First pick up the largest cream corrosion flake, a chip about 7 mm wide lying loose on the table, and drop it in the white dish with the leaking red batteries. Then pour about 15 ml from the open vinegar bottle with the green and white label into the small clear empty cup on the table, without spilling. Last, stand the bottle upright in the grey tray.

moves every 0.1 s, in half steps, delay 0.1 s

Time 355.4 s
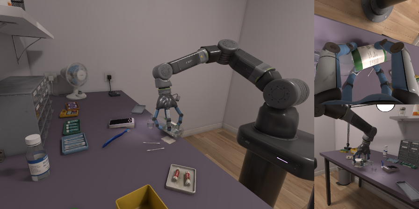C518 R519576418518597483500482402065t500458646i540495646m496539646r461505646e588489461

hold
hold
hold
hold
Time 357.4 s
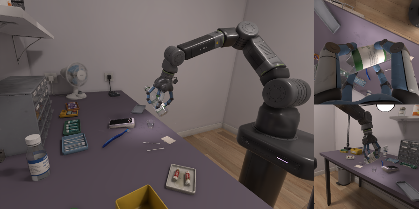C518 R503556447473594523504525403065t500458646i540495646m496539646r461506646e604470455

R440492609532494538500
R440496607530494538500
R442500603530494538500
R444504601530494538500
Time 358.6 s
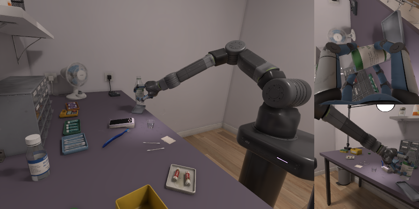C518 R476559495426544551486564424064t500458646i539495646m496539646r461506646e605492471

R495536514
hold
hold
hold
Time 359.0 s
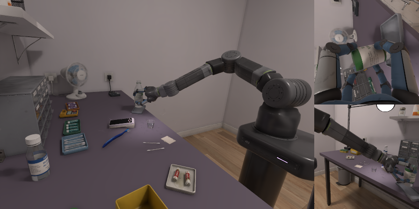C518 R475566498423539551483565426064t500458646i539495646m496539646r461506646e605501476

hold
hold
hold
hold
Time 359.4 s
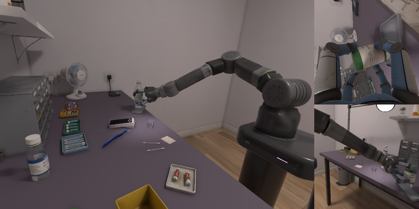C518 R475566498423539551483565426064t500458646i539495646m496539646r461506646e605502476

R502508498
R502516498
R504522498
R502520500
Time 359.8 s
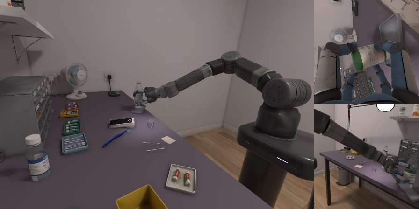C518 R475567498423539551483565426064t500458646i539495646m496539646r461506646e605502476

R502520500
R500516500
R500512500
hold
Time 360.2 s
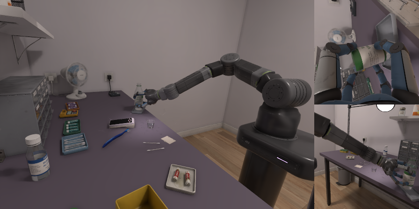C518 R476571498423539551483565426064t500458646i539495646m496539646r461506646e605505477

hold
hold
hold
Rt500507499i490502498m502490498r510497498
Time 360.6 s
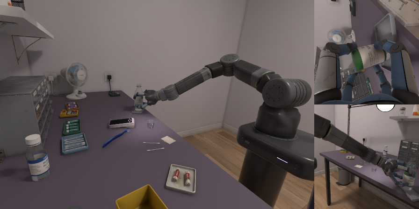C518 R475571498423539551483565426064t500458646i539495646m496539646r461506646e604506477

Rt500501500i499500500m500499500r501500500
Rt500499500i501500500m500501500r499500500
Rt500499500i502501500m500502500r499499500
Rt500498500i502501500m500502500r499499500
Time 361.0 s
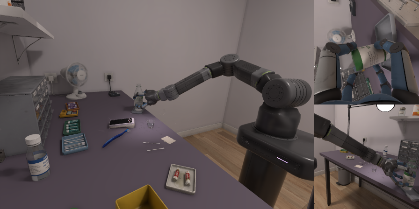C518 R475571498423539551483565426068t500457647i541494646m496540646r459507646e604506477

Rt500498500i503501500m501502500r498499500
Rt500491500i510503500m502510500r490496500
Rt500484499i518504500m503515500r482496500
Rt500481499i519504500m503519500r480495500
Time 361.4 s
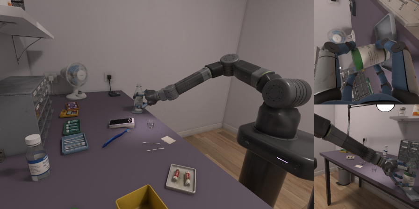C518 R476571498423539551483565426075t500453647i544495646m497544646r456506646e604506477

Rt500487500i514503500m502515500
Rt500495500r493497500
hold
Rt500501500r499499500
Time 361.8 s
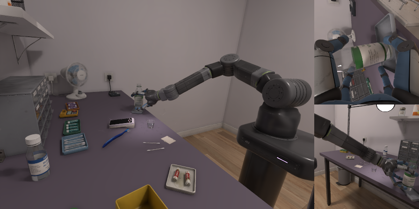C518 R476571498423539551483565426111t500435646i563500647m499562647r437501646e604506477

hold
hold
hold
R508496494t500496500i505500500m501505500r495500500e504492498
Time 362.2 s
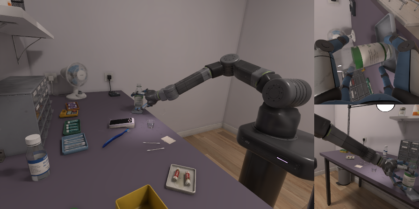C518 R476571498423539551483565426112t500436646i563500647m499564647r436500646e604506477

R521488487t500490500i511500500m501511500r489500500e514482499
R537478476t500486500i516500500m500515500r485500500e526468498
R548468469498500498500t500486501i518500500m500518500r482500500
R556458463494500492500t500486500
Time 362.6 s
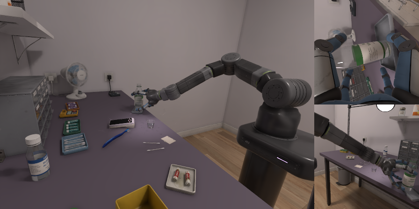C518 R478570496423539551483565426130t500427647i573500647m500573647r427500647e606503477

R560448459489500485500e549426483
R563438458485500477500e552410471
R565432458480500469500t500500499e547390451
R561430457478500465500t500501500
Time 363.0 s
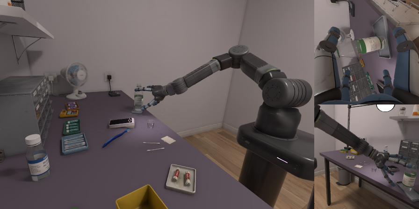C518 R488562490426546550487562423150t500413647i586500647m500586647r414500647e614492475

R554434461478500467500
R544444465480500471500
R534458474483500479500
R523472481489500485500
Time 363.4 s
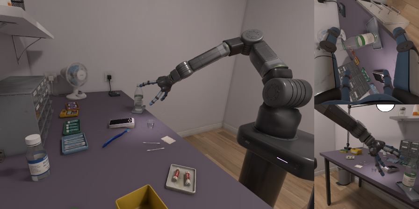C518 R497552484436564543498555416150t500414647i586500647m500586647r414500647e620474464

hold
R504494496
hold
hold
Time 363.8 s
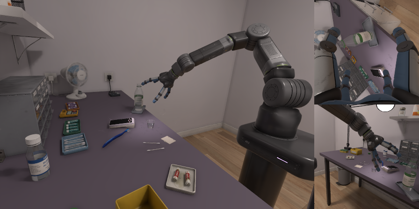C518 R500549481440570540501551414150t500414647i586500647m500586647r414500647e622470460

hold
hold
hold
hold
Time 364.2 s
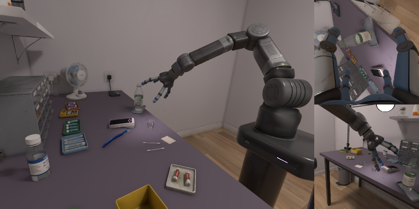C518 R500549481441570540501551414150t500414647i586500647m500586647r414500647e622470460

hold
hold
hold
hold
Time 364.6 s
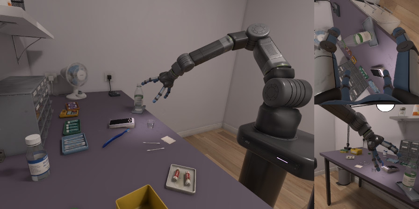C518 R500549481441570540501551414150t500414647i586500647m500586647r414500647e622470460

hold
hold
hold
hold
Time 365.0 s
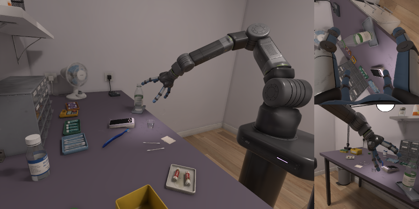C518 R500549481441570540501551414150t500414647i586500647m500586647r414500647e622470460

hold
hold
hold
hold
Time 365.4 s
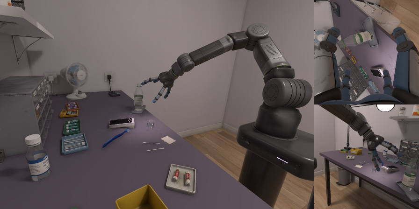C518 R500549481441570540501551414150t500414647i586500647m500586647r414500647e622470460

done
